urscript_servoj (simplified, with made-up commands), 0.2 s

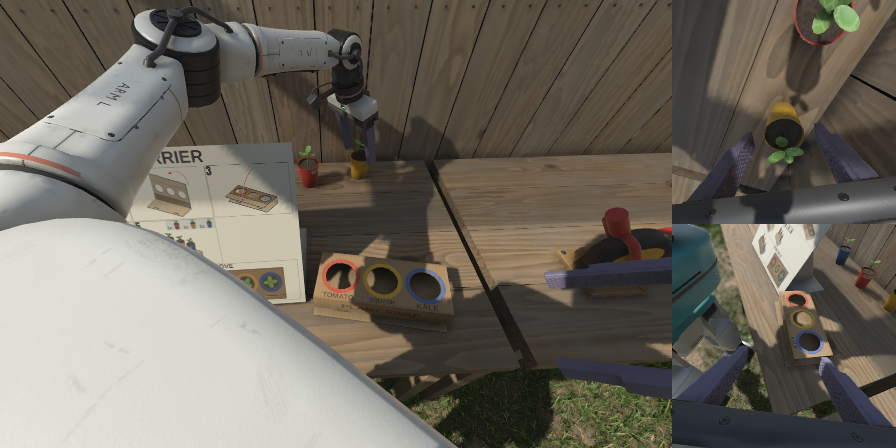R joints 91 62 -87 111 133 -67 118, 380 -106 1007, -18 72 -67, 97 24 0, 100. L joints 100 36 -116 50 -69 66 -6, 667 355 906, 25 -7 -97, 28 96 0, 84. Torso joints 337. Base. Head 36 49. Camera 133 46 1303, 53 39 -75, 59 -81 0
right: servoj([1.5825, 1.0763, -1.5192, 1.9324, 2.3159, -1.1717, 2.0589])
right: rq_move(56)
left: servoj([1.7529, 0.6303, -2.0299, 0.8755, -1.1994, 1.1454, -0.1094])
left: rq_move(87)
set_torso([0.337])
set_base([0.000, 0.000, 0.0000])
set_head([0.6302, 0.8533])

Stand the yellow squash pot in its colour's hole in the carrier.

right: servoj([1.5820, 1.0764, -1.5193, 1.9316, 2.3165, -1.1719, 2.0578])
left: servoj([1.7188, 0.6134, -2.0246, 0.8451, -1.1982, 1.1243, -0.1218])
set_head([0.6290, 0.8526])
